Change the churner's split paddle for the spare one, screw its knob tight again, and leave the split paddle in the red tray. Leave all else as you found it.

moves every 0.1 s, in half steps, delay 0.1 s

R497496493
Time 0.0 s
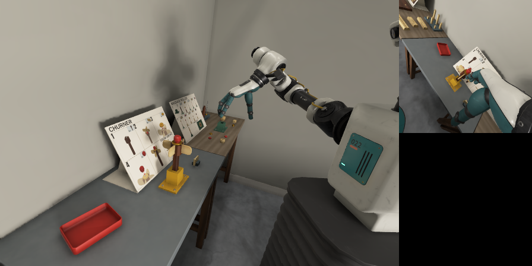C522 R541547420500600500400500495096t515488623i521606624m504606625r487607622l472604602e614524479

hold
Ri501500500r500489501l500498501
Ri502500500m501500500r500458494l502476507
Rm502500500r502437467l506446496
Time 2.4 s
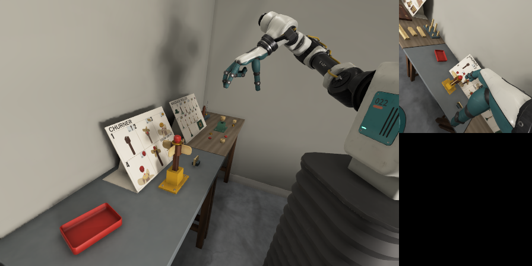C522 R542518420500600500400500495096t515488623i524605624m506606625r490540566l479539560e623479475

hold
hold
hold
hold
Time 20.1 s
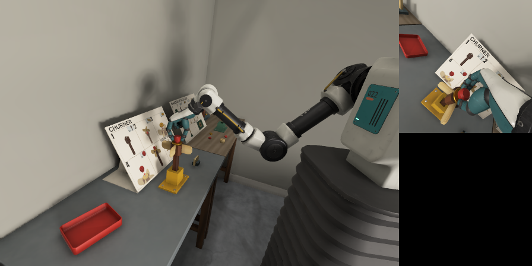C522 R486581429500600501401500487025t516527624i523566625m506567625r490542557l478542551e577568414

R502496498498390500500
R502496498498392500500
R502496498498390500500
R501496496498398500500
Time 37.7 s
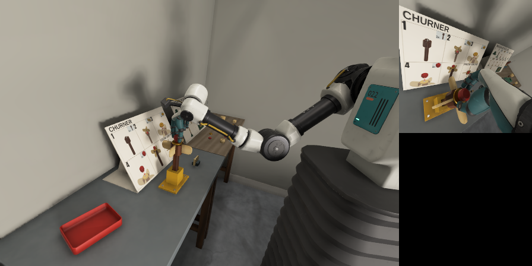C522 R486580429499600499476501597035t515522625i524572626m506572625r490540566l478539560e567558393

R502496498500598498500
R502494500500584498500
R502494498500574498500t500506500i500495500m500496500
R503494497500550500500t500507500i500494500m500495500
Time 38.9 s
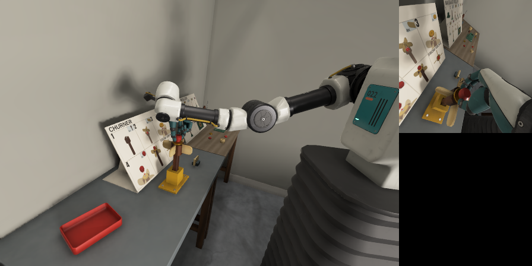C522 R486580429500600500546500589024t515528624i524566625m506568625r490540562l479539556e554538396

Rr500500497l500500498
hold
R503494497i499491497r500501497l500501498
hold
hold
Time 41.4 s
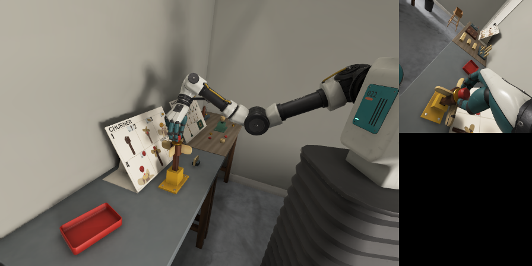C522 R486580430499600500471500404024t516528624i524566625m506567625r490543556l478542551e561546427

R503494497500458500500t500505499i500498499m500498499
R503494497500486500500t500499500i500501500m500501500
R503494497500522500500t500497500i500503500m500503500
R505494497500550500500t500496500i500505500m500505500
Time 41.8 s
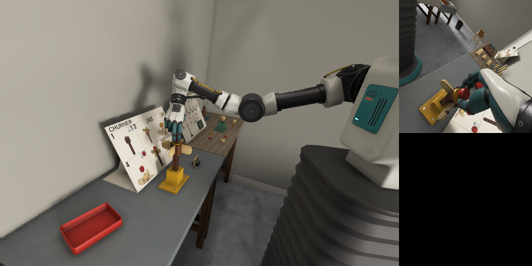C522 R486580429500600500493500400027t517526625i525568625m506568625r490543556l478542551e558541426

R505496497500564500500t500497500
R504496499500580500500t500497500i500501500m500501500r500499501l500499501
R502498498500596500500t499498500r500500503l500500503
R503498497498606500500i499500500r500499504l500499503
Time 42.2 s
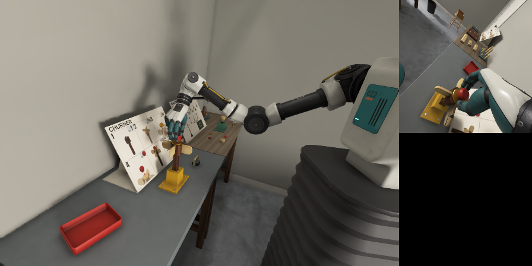C522 R486580430500600501437500422035t516522625i525571625m506572625r490542557l478541552e570557427

R501498494498610500500t499500500r500497504l501498505
R501496496500610500500r500498506l500499503
R501498496500610500500t499500500l500500503
R501498496500612498500r500501503l500500502
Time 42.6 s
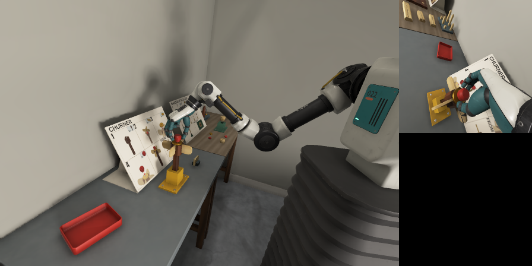C522 R486579430500600499402499481035t516522625i524572625m506572625r490540563l478540556e577568414

R500498498500612498500r500500502
R500498498502610498500l500500501
R501498496502608498500r500500501
R501496496503608497500l501500501
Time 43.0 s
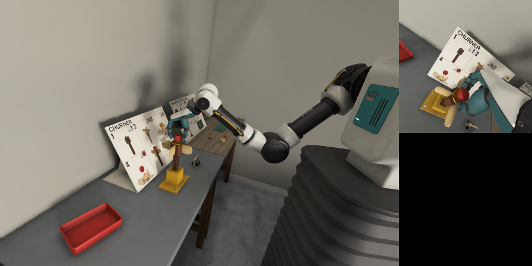C522 R486580430499600499418500558035t515522625i524572625m506572625r490540566l478540558e575567397

R501496496501610496500
R501496496500612498500
R501496496502610498500l500499501
R500496498502600498500
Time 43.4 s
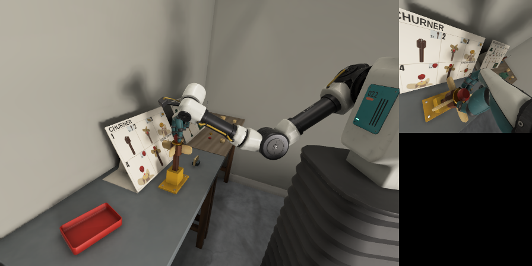C522 R486580429499600499484501599035t515522625i524572625m506572625r490540566l479540559e564555393

R502496498500586498500
R502496498500578500500t500504500i500497500m500496500
R504494499500550500500t500506500i500495500m500495500
Rt500506500m500495500
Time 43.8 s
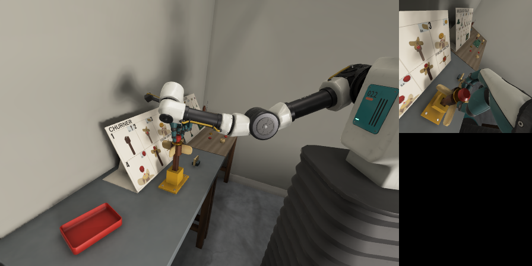C522 R486580429500600500545500589029t515525625i524569625m506569625r490540566l479539560e554539396

Rt500502500i500495500m500498500
Rt500503499i500499500
Rt500510497i500497499m500495498r500500498l500500499
Rt501515496i499495498m500493497r500500497l501500497
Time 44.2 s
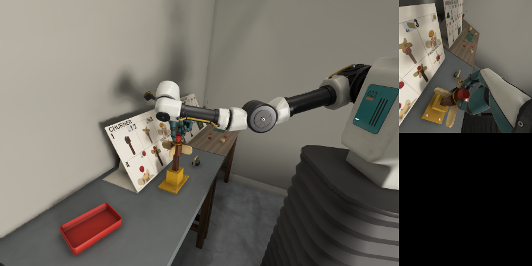C522 R486580429500600500546500589026t515526624i524567625m506567625r490540566l479539560e554538396

Rr500500497
R503496497500492500500i499494499r500500497l501501497
R501496496500466500500r500500497
R503496497500438500500r500500497l500500498
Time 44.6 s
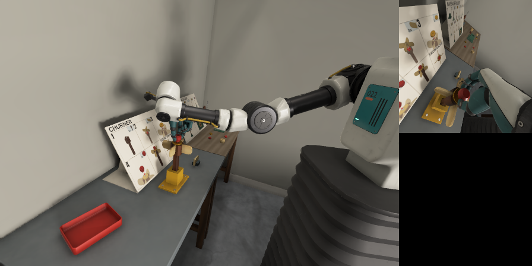C522 R486580429500600499536501593025t516527624i524566625m506567625r490540562l479540556e556542395

R505496497500420500500t500513497r500500497l500500498
R503496497502404502500
R502496498502396502500t500515496i499494498m499493498r500501497l500501498
R502496498502392500500t500517496i499493498m499492498l500501498
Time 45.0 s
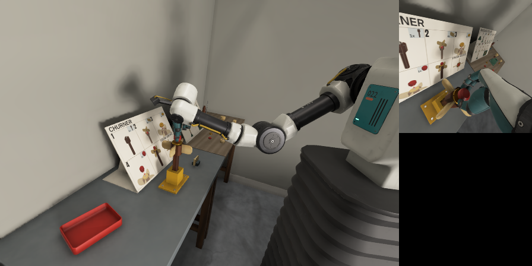C522 R486580429500600499471501596025t516527624i524566625m506567625r490540559l479540553e568559393

R502496498502392500500t500518495i499492498m500491497l500501498
R502496498502390500500r499501499
R502496500500390500500l500501499
R500496498500390500500r500501499
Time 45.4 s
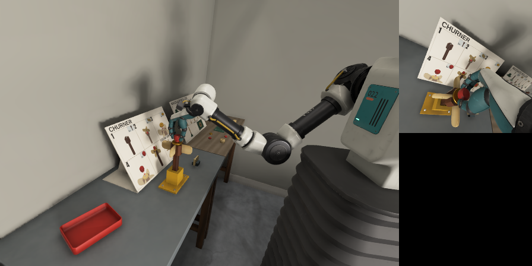C522 R486580429500600500412500548024t516527624i524566625m506567625r490541557l478541551e576568400

R500496498500392502500
R500496498500390502500
R502496498498390500500r499501499
R502496498498388498500
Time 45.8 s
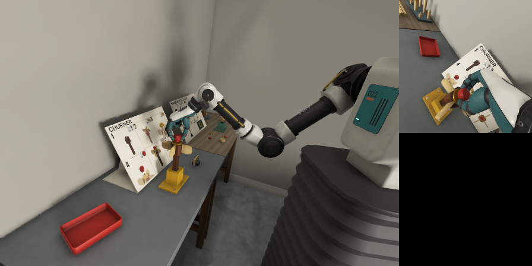C522 R486580429500600501404500471024t516527624i524566625m506567625r490542556l478542551e576567418

R500496498498390500500
R500496498498390500500
R502496498498396500500
R502496498498410500500
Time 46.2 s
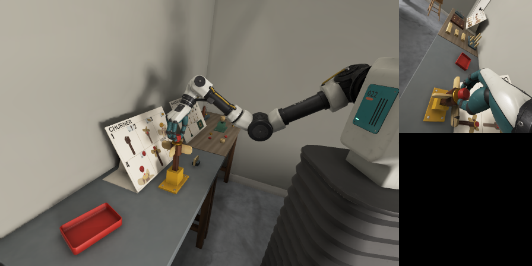C522 R486580430500600501452500412024t516527624i524566625m506566625r489543556l478542551e566553427

R502496498498424500500
R503496497500436498500t499513496i499494498m500494498
R503494497500460498500t500504499i500498499m500498499
R503494497500488498500t500499500i500501500m500501500
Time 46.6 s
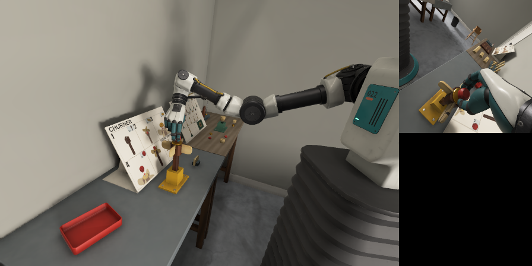C522 R486580429499600500494500400025t516527624i524567625m506567625r489543556l478542551e557538426

R503494497500524500500t500497500i500503500m500503500
R505494497498552500500t499496500i500505500m500505500
R507496497498566500500m500504500
R504496499500582498500t500498500r500499501l500499501
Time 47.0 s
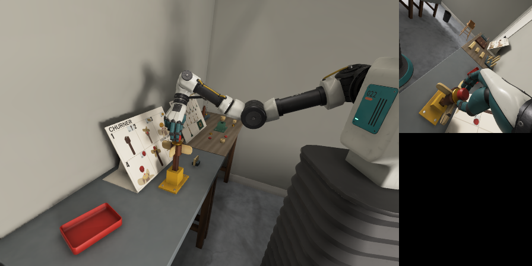C522 R486579430500600500458500409034t516522624i524572625m506572625r489543556l478542551e564549427

R503498497500596498500t499499500r500499502l500500503
R501498494500606500500r500498506l500499504
R501496496500608502500r500499504l501497504
R501496496500612500500l501498504
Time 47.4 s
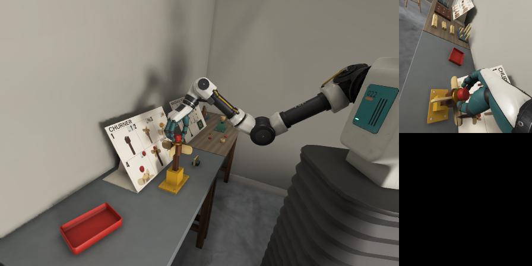C522 R486579429500600500411500454035t515522624i524572625m506572625r490540561l478540555e575564422

R500496498500612500500r500500502l501499504
R501496496500610500500
R502498498500612498500r500500502
R502498498502610498500r500500502
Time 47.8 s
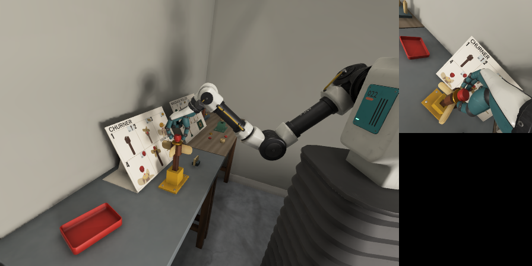C522 R486579430500600498409500542035t515522624i524572625m506572625r490540563l479539559e577569404

R501498496502610498500r500500502
R501496496502610498500r500500502
R501496496501610496500r500500502
R501496496501610496500
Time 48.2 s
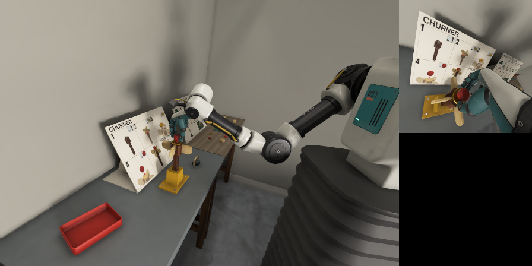C522 R486580429499600499457501590035t515522624i524572625m506572625r490540565l479539559e570562394

R500496498500610498500
R500496498500598498500
R502494498500586498500
R502494498500574500500t500505500i499496500m500495500
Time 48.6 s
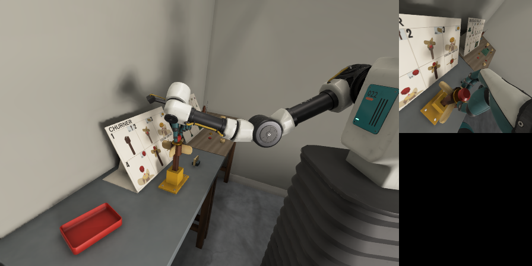C522 R486580429500600499527501596035t515522624i524572625m506572625r490540566l479539559e558546395

R502494498500548500500
Rt500505500i500496500m500495500
R505496497500500500500t499500500i500496500m500499500
Ri500496500
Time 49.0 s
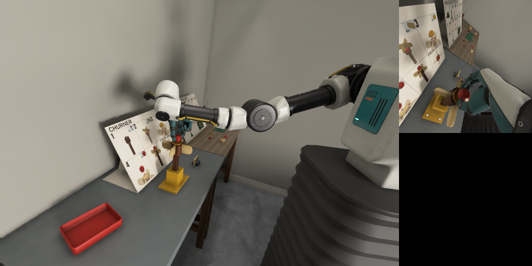C522 R486579429500600500546500589028t515525625i524567625m507568626r490540566l479539559e554538396

Rt500503499i499500500m500498499
Rt501512497i500498499m500495498r500500498l500500499
R500496498500496500500t501516496i499495499m500493498r500500497l501500497
R500496498500472500500i500494499
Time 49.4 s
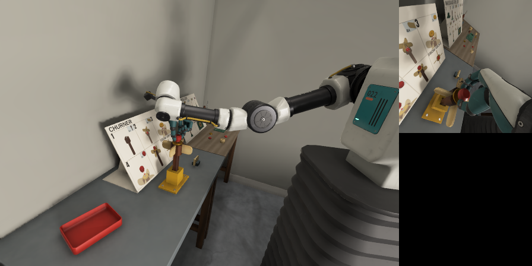C522 R486579429500600500545500589025t516527624i524567625m507568625r490540564l479539558e554538396

R502496498500442500500r500500497l501501497
R505496497502422500500i499494498m499492497r500500497
R505496497502408502500t500515496i499493498l500500498
R503496497500396502500t500517495i499492498m499491497r500500497l500500498
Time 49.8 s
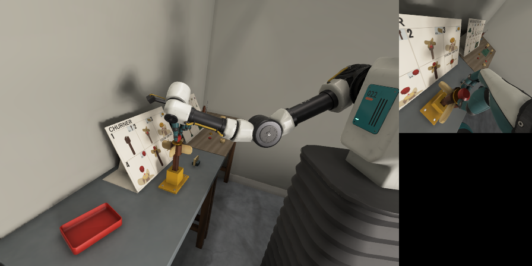C522 R486579429500600499494501600025t516527624i524566625m506567625r490540561l479540555e564554393

R502496498500390500500t500518495m500491497l500501498
R502496498502390500500r500501497l500501498
R502496498502392500500l500501498
R502496498500390502500r500501498
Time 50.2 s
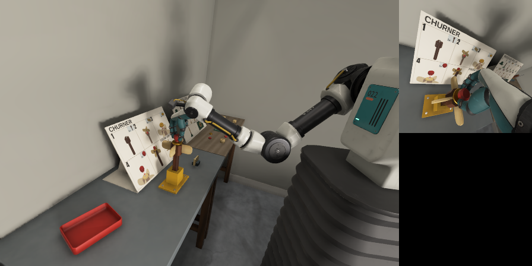C522 R486579429501600500425501567024t516527624i524566625m506567625r490541558l478541552e574566396

R502496498500388502500
R500496498500388502500
R500496498500390500500t499518495r500501499l500501499
R500496498500390500500
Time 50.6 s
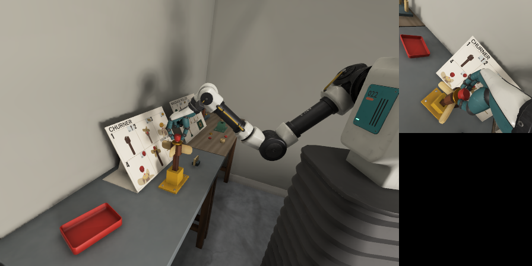C522 R486579429500600501400500492024t515527624i524566625m506567625r490542556l478541551e577568413

R500496498498390500500
R502494498498400500500
R502488498498438500500
R502482498498476500500
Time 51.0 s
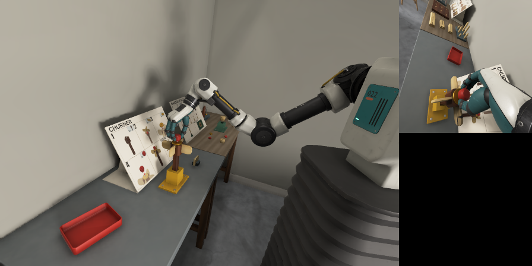C522 R486579429500600501426500432024t514527624i524566625m506567625r490542556l478542550e572561425

R503476497
R502474498498500500500
R502482498
Rt502518495r499501500
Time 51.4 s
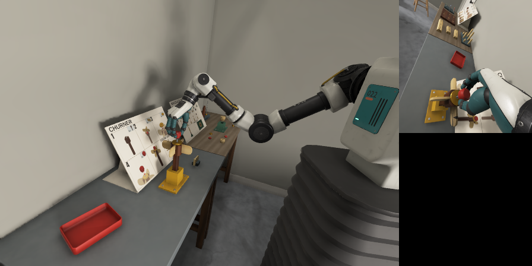C522 R486575429500600500427500432024t514527624i524566625m506567625r490542556l478542550e571559426

hold
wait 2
R503492497500502500500
R505478497500504500500
R511464498500508500500
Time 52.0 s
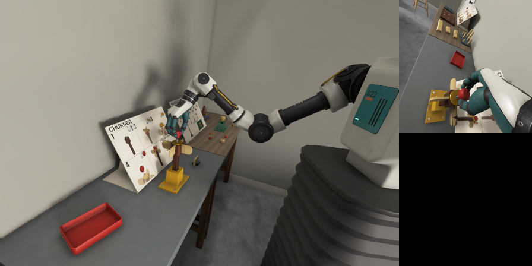C522 R486575429500600500426500432024t514527624i524566625m506567625r489543556l478542550e571559426

R532456503500516500500
R558456507500522500500
R582466509500524500500
R600480513500526500500t503518495
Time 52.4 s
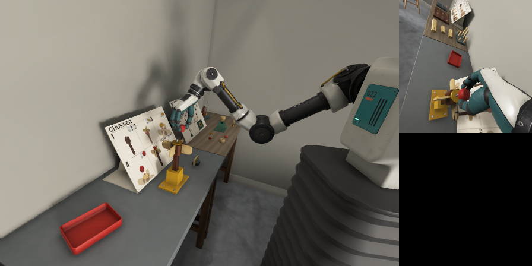C522 R497566431499600500417499444024t514527624i524566625m506567625r489543556l478542550e578564430

R606498514500526498500
R604510514500526498500
R588530510498528498500
R569552506498528498500
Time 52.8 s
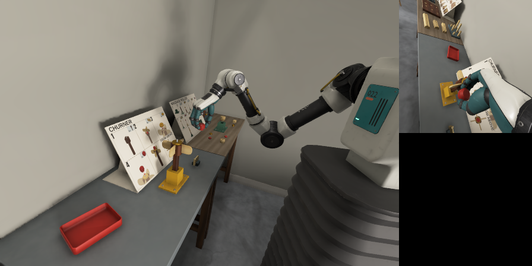C522 R516567434499600501409499459024t516527624i524566625m506567625r489543556l478542550e599572442

R539576501498528498500
R515592499500528500500
R495602497500526500500
R483604494502524500500
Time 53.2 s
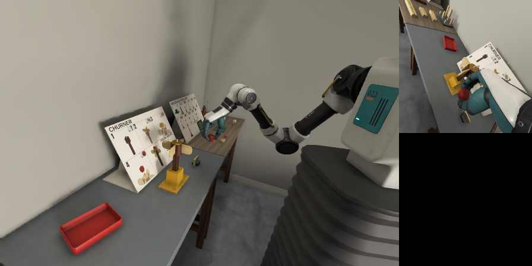C522 R523584435500600499402499479024t516527624i524566625m506567625r489543556l478542550e613580435

R479606495502524498500
R481604496502524500500
R481606496502524500500
R481604496502522500500
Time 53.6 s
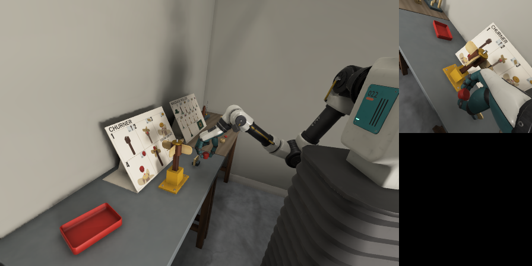C522 R519606434500600500400500496024t516527624i524566625m506567625r489543556l478542550e616585420

R482598496502520500500
R487592495502518500500
R491574496
R497554497500506502500
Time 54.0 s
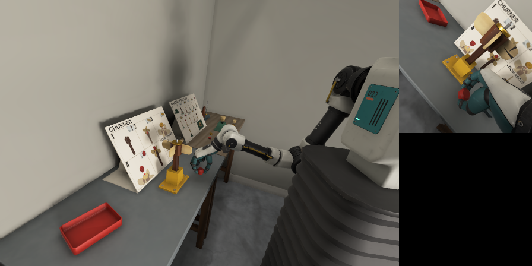C522 R516627434501600500400501510024t516527624i524566625m506567625r489543556l478542550e616586412

R498536500
R500528498t501513497i499494498m500493497
R500512498502500500500t500504499i500498499m500497499
Rt500499500i500501500m500501500
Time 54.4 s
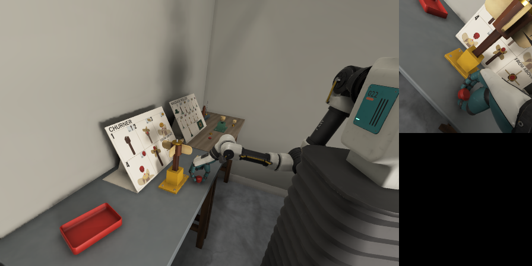C522 R515635434500600500401500511025t516527624i524566625m507567625r489543556l478542550e616586411

Rt500497500i500503500m500504500
Rt500496500i500505500m500505500
Rt500493500i500507500m500507500r500498503l501498504
Rt500495500i500505500m500504500r500498506l501497504
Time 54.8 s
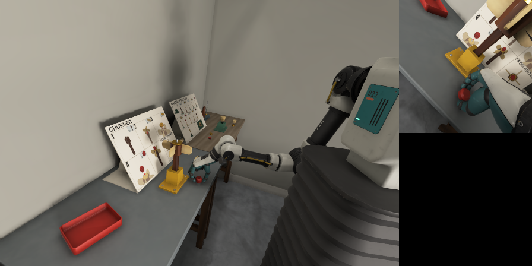C522 R515635434500600500401500511033t516523624i524570625m507572625r489543556l478542551e616586411

Rt500498500m500501500r501498506l500499504
Rr500500502l500500502
Rr500500502l500500502
Rr500500502
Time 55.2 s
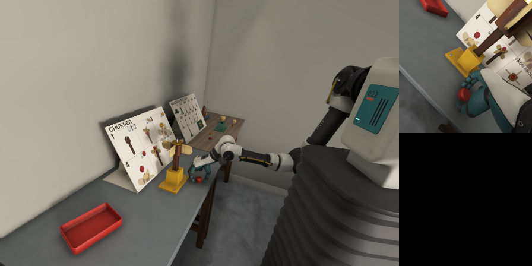C522 R515635434500600500401500511040t515520624i524574625m507574625r490541563l478540556e616586411

Rr500499503l500500502
Rr500500502
Rr500500502l501500502
hold
R498498498
Rl500500501
R498498500
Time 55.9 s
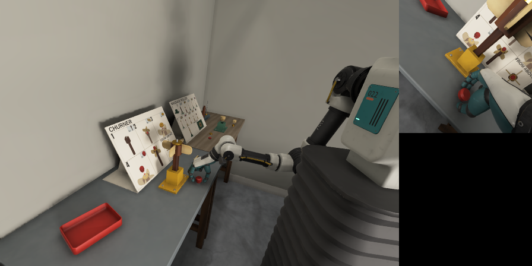C522 R515635434500600500401500511040t515520624i524574625m507574625r490540566l479540559e616586411

hold
hold
R500498498
R500488498
R501472496
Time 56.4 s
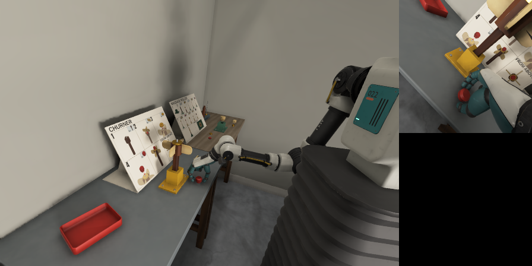C522 R515635434500600500401500511040t515520624i524574625m507574625r490540566l478540559e616586411

R500450498
R500428498
R500422498
R500434498
